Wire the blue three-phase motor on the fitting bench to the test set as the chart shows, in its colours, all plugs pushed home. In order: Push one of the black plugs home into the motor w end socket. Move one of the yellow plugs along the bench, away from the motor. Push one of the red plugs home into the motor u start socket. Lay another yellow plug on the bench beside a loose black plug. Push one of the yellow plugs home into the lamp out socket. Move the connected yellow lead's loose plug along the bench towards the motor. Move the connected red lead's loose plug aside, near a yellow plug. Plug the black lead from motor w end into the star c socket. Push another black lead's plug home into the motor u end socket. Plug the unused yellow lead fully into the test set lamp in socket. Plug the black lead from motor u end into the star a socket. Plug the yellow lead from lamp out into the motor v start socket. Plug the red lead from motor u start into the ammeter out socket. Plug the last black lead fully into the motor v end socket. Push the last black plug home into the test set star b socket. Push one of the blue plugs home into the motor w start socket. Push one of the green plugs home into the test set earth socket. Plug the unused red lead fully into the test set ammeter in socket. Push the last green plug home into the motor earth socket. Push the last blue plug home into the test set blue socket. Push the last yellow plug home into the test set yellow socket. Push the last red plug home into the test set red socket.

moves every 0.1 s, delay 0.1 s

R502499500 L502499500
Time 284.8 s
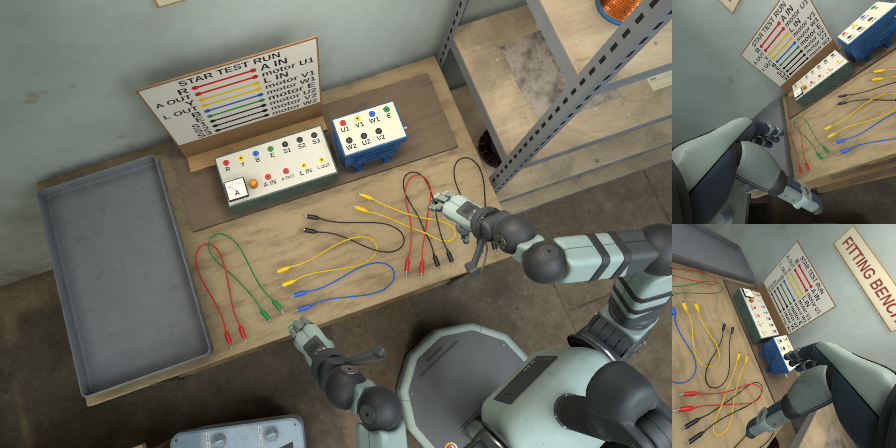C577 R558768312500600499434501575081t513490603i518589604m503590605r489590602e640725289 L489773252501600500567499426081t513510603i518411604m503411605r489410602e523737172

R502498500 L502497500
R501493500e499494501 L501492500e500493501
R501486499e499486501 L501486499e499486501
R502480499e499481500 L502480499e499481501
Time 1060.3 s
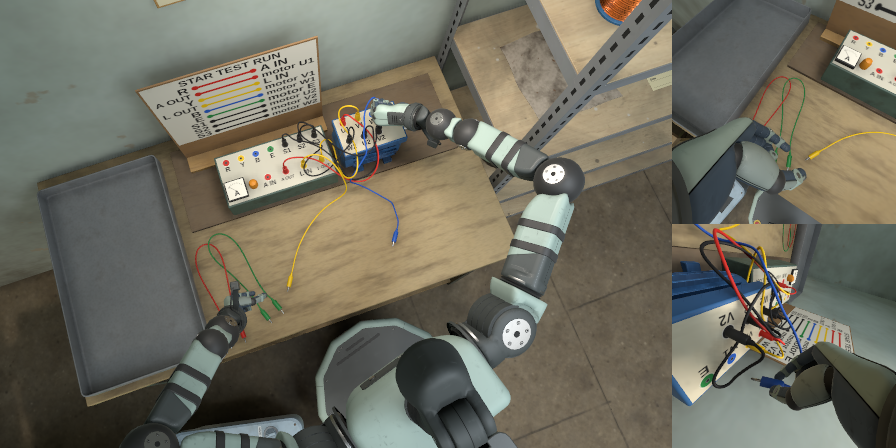C577 R526805398477557579404501472000t509531604i513550605m506538552r492536547e607742325 L452815279566565538574435484017t513481604i513440605m505463562r492466556e428718207

R495505498
hold
hold
hold
hold
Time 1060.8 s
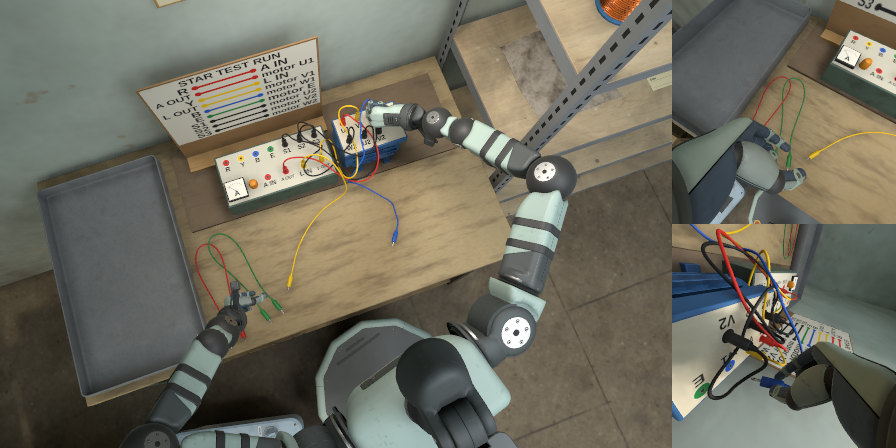C577 R523807398473557578406501467000t509531604i513550605m506538552r492536547e603743327 L452814279566565538574435484017t513481604i513440605m505463562r492466556e428718207

R501506499497500506500
R502513500494500512500
R504515501493500514500
R506513502493499513500
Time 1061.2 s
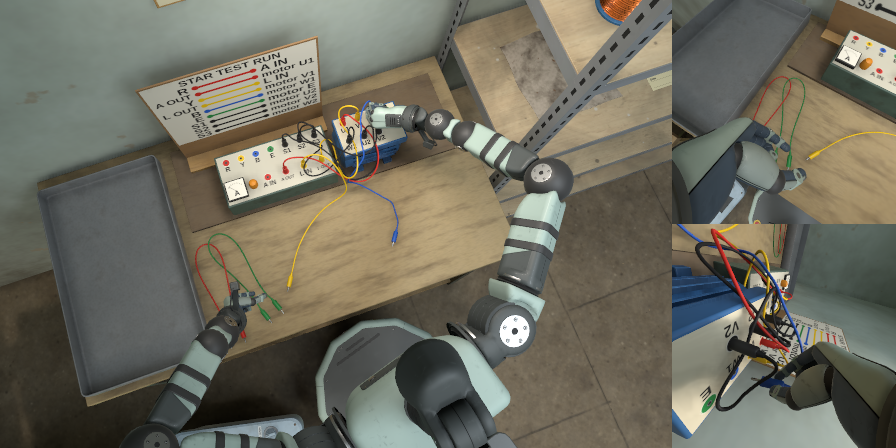C577 R523811398467558574406488467000t509531604i513550605m506538552r492536547e604747327 L452815279566565538574435484017t513481604i513440605m505463562r492466556e428718207

R504510500496499508500
R501505499
R499501498500500500500
hold
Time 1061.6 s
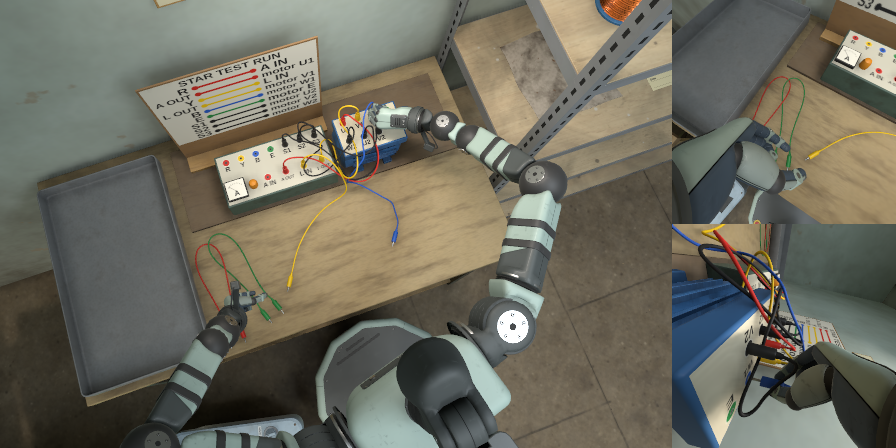C577 R525815399461558571408477468000t509531604i513550605m506538552r492536547e604754328 L452814279565565538574435484017t513481604i513440605m505463562r492466556e428718207

R500499498
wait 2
R500499499
R499500500501500501500
R499501499
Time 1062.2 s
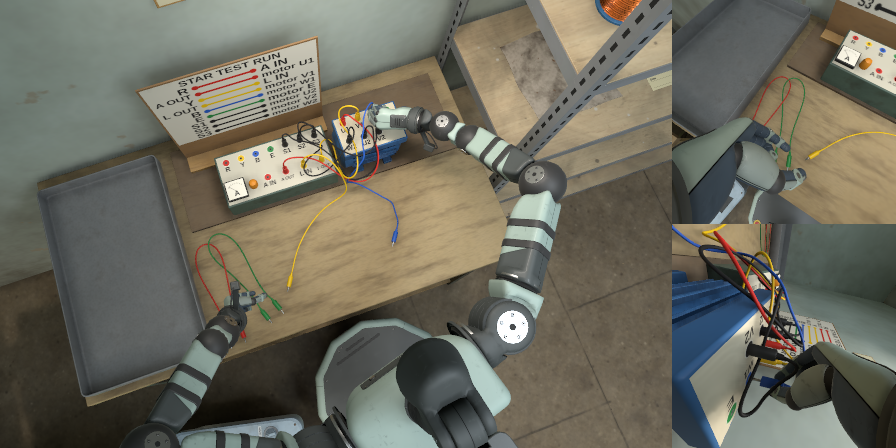C577 R525815399461559571408478468000t509531604i513550605m506538552r492536547e603754328 L452814279566565538574435484017t513481604i513440605m505463562r492466556e428718207

R500502499
R500502499
R500502499
hold
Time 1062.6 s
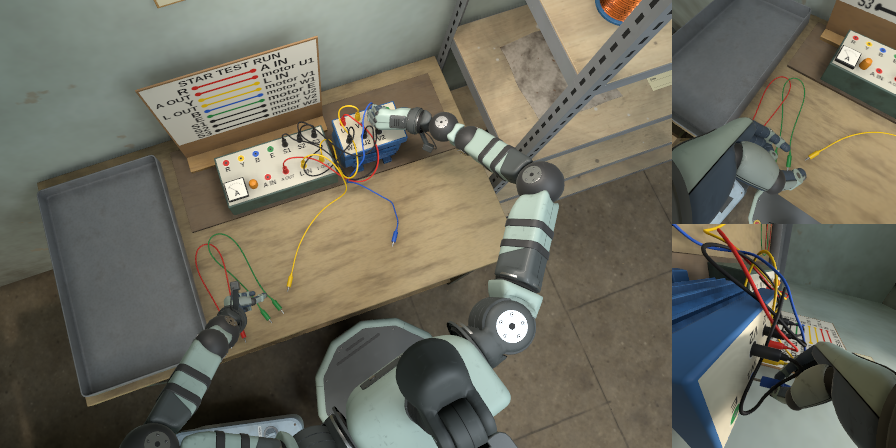C577 R524816399460558571408477467000t509531604i513550605m506538552r492536547e603755328 L452814279566565538574435484017t513481604i513440605m505463562r492466556e428718207

hold
hold
hold
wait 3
R500500498
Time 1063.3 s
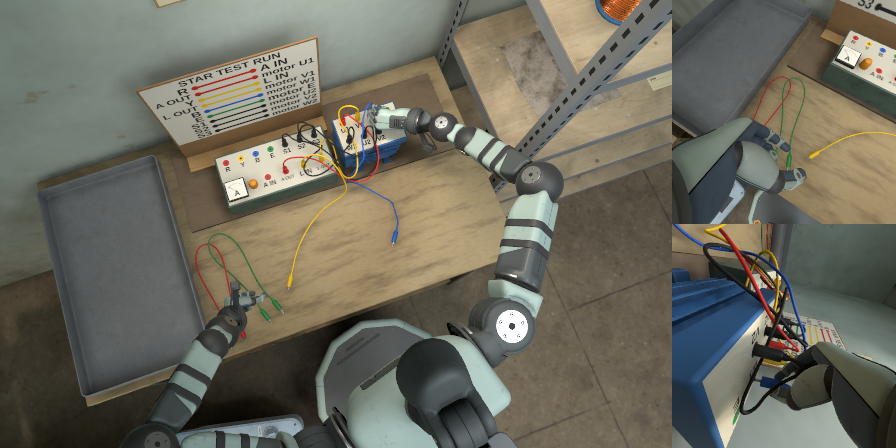C577 R524817399460558571408477467000t509531604i513550605m506538552r492536547e602755328 L452814279566565538574435484017t513481604i513440605m505463562r492466556e428718207

hold
hold
hold
R500500499501500497500
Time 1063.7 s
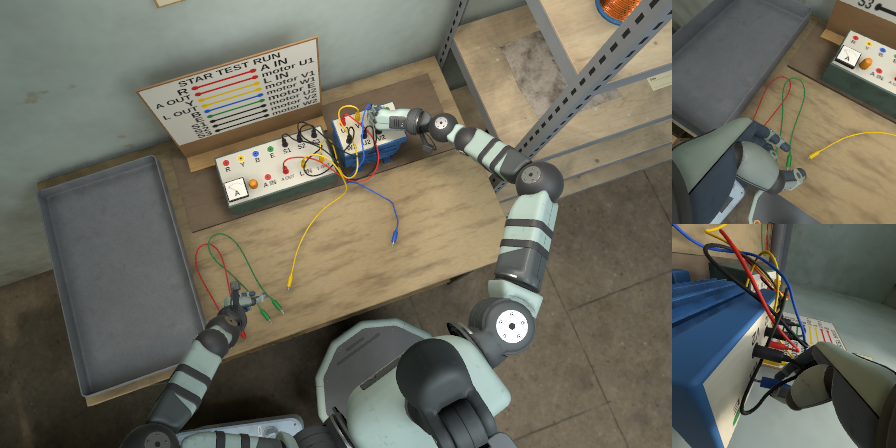C577 R524817399460558571408477467000t509531604i513550605m506538552r492536547e602755328 L452814279566565538574435484017t513481604i513440605m505463562r492466556e428718207

R500500499503500493500
R500499499505500492500
R500499499505500492500
R500499499505501492500
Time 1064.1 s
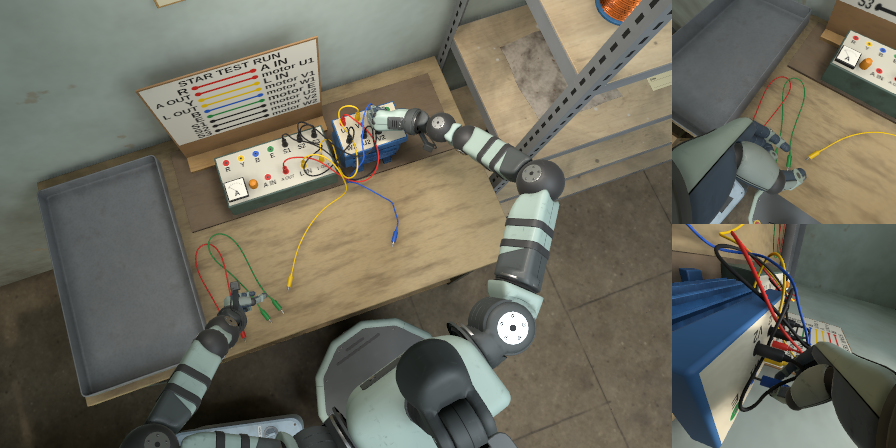C577 R524817399465558574407487466000t509531604i513550605m506538552r492536547e602753328 L452815279566565538574435484017t513481604i513440605m505463562r492466556e428718207

R500500499505501492500e496493501
R500500499504500492500
R500500499504500492500
R500500499503500495500
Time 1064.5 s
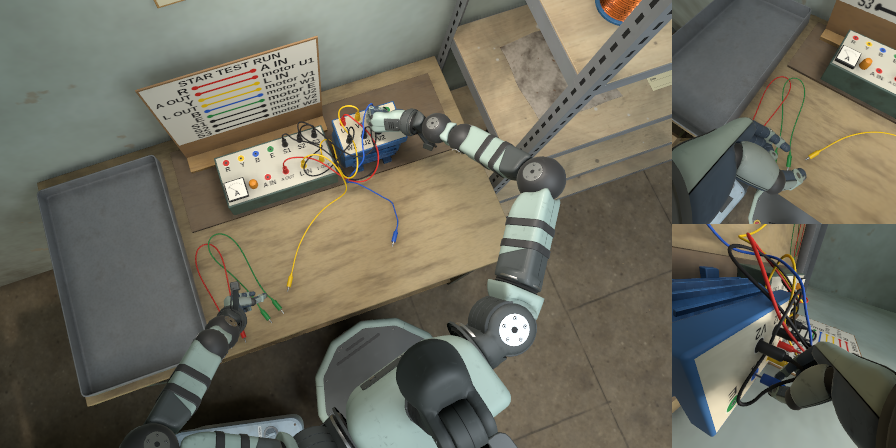C577 R524816399472556578406501466000t511531604i513550605m506538552r492536547e601749329 L452814279566565538574435484017t513481604i513440605m505463562r492466556e428718207

hold
hold
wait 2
Rt503519493i503482493
R501502500t503520492i503481492
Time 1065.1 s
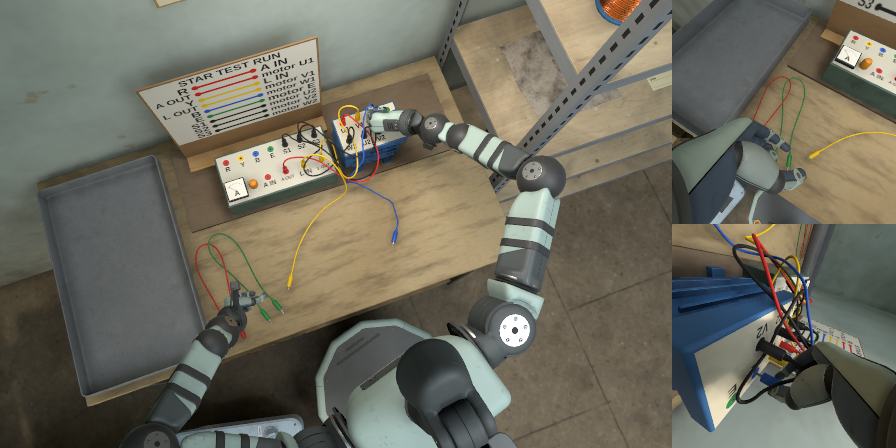C577 R524816399474556579406504466000t512531604i513550605m506538552r492536547e600747329 L452814279566565538574435484017t513481604i513440605m505463562r492466556e428718207

hold
R501503499
Rt502513495i496489495
Ri497497498
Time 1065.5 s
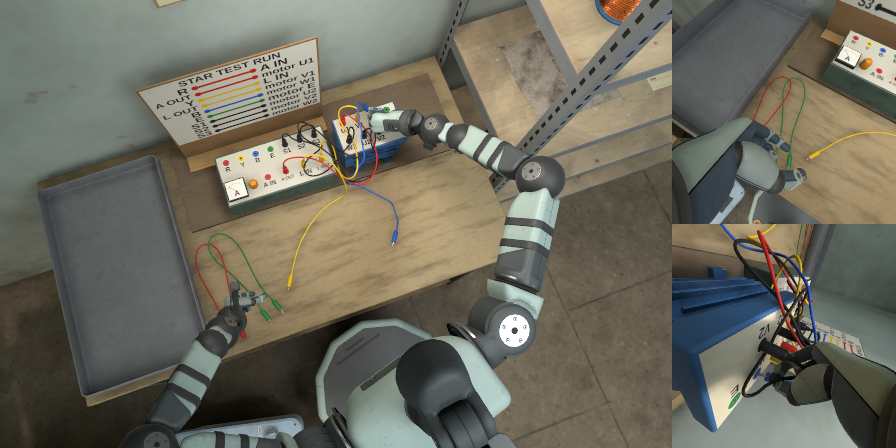C577 R525817399474556579406504466000t512544600i520537601m506538552r492536547e600748329 L452814279566565538574435484017t513481604i513440605m505463562r492466556e428718207

hold
Rt503502499i498497499
Rt504504498i499495497
Rt503488505i496511504m500499510r500498509
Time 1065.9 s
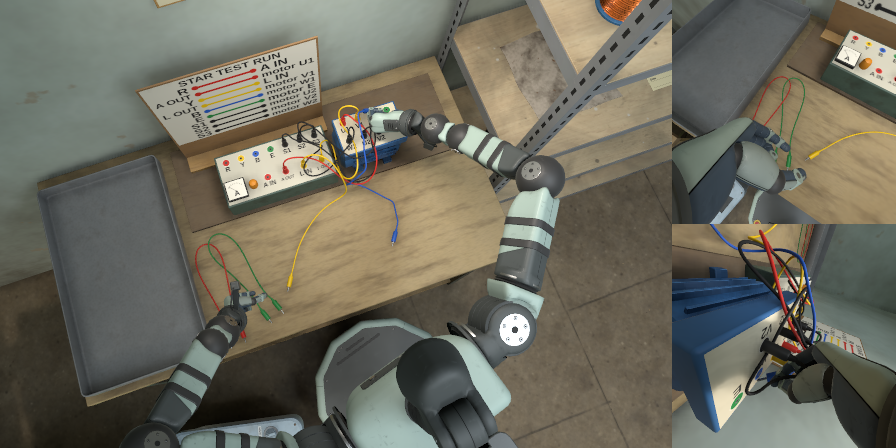C577 R525818399474556579406504466000t509546599i517537601m506538552r492536547e600748329 L452814279566565538574435484017t513481604i513440605m505463562r492466556e428718207

Rt505492506i498508505
Rt505492505
Rt506497503i499503502
Rt506500502i500499500
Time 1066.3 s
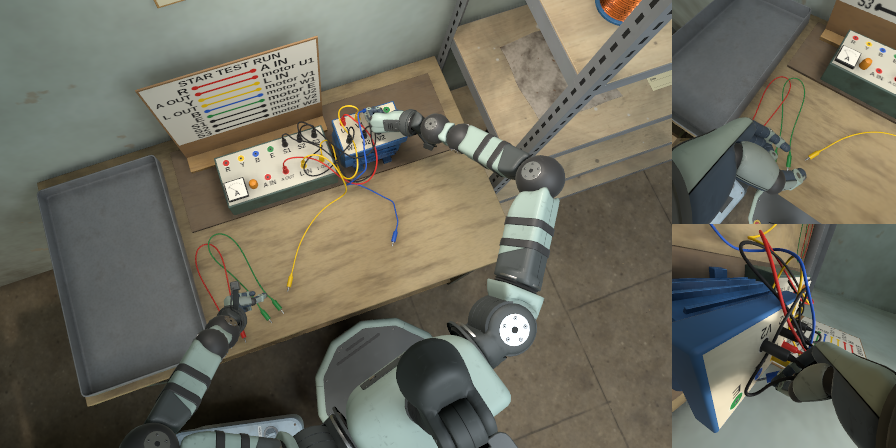C577 R525817399474556579406504466000t507541602i515540604m506537561r492534555e600748329 L452814279566565538574435484017t513481604i513440605m505463562r492466556e428718207

hold
R502497497
R503495495t507503500
Rt507511497i501492497m500498499r500500498
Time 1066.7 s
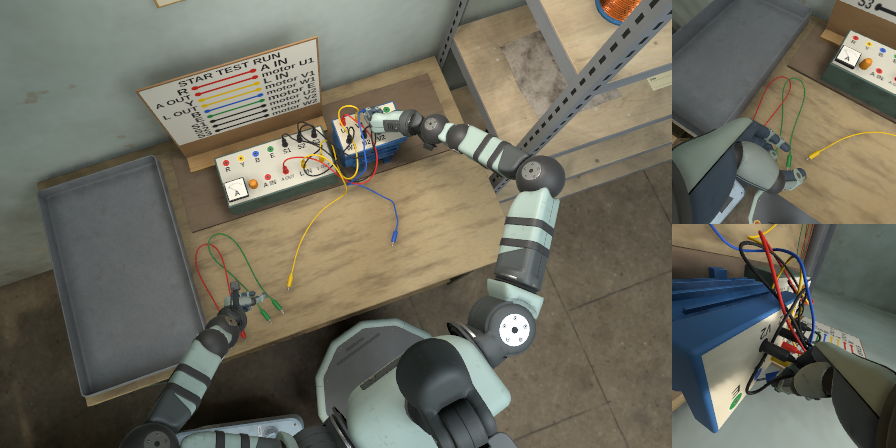C577 R525817399474556579406504466000t506540604i515539604m505538562r492534555e601748329 L452815279566565538574435484017t513481604i513440605m505463562r492466556e428718207

Rt508519493i503485493m500499498
R500498498t509521491i504482490m500500497r500500497
hold
Rm500500497r500500498
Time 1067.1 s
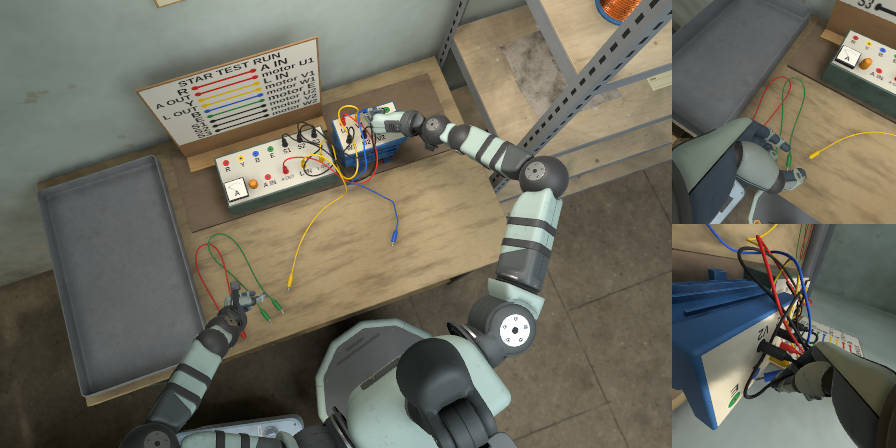C577 R525816398474556579406504466000t506542603i515537603m505540561r492534553e601747328 L452814279566565538574435484017t513481604i513440605m505463562r492466556e428718207

Ri502488493r500500498
Rt508516493m500500498r500500498
R501496497t508512495i502492496m500499499r500500499
R503494494t507500500i500502501m500497501r500500502
R506490491499499500500t506488502i498512503m500496503r500500505
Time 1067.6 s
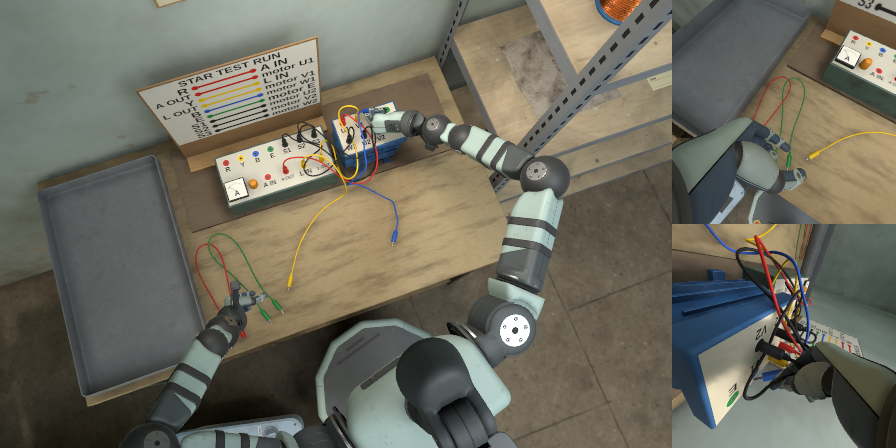C577 R525815398474556579406504466000t507545602i515535602m505541559r492534550e602747328 L452815279566565538574435484017t513481604i513440605m505463562r492466556e428718207

R508485490498498499500
R508482491496494498500t507489503i498510503m500498502
R507482493494490497500t506488503i497513504
R507483495492489497500t506486503i497517504
